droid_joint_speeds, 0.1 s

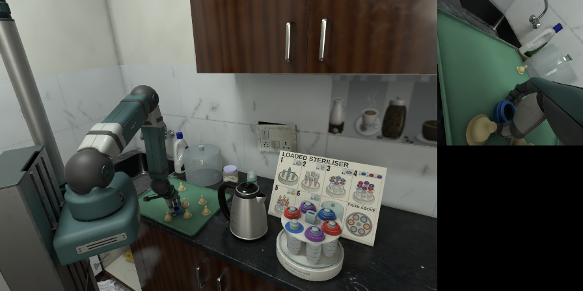R joints -54 64 121 -43 -13, 313 360 20, 12 -6 -99, 44 90 0, 49, tips 15 13 124, 24 77 125, 6 77 126. Torso joints 805. Base. Camera 164 -662 752, 33 86 -38, 92 -38 -7

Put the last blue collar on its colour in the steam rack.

[0.00, -0.18, 0.13, 0.05, 0.00, 0.66, 0.000, 0.000, 0.000, 0.000, 0.000, 0.000, 0.000, 0.000, 0.000, 0.001, 0.000, 0.000, 0.00]
